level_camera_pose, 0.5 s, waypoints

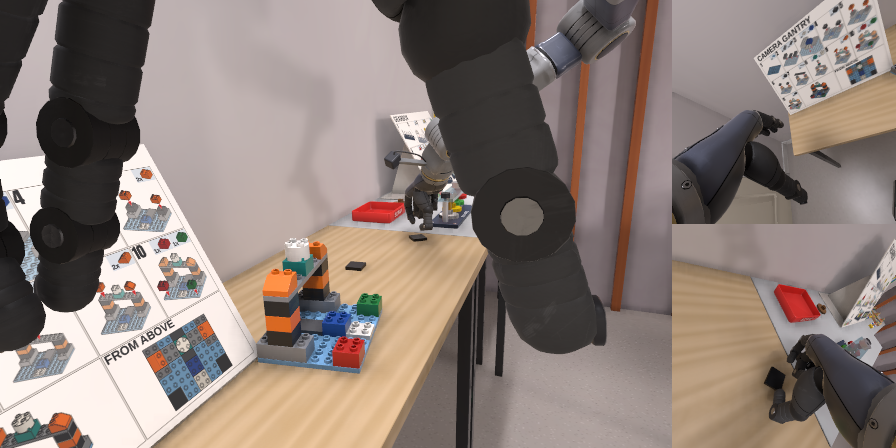R 170 271 943, 0 100 0, -20 0 98, 28, tips 16 17 107, 16 77 107, 6 43 74, -10 40 66, -21 39 60. L -18 37 90, 0 100 0, 98 0 -21, 96, tips 15 12 123, 21 -106 124, 4 -106 125, -13 -107 122, -28 -104 102. Base. Camera 296, -1 26 97, 100 5 0
R542568486500600500480500598028t500500500i500500500m500500500r500500500l500500500 L496509273500600500598500479096t500500500i500500500m500500500r500500500l500500500 B500500500

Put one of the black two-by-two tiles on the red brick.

R542576486499600500480500598028r500500499 L495509272 B501499500
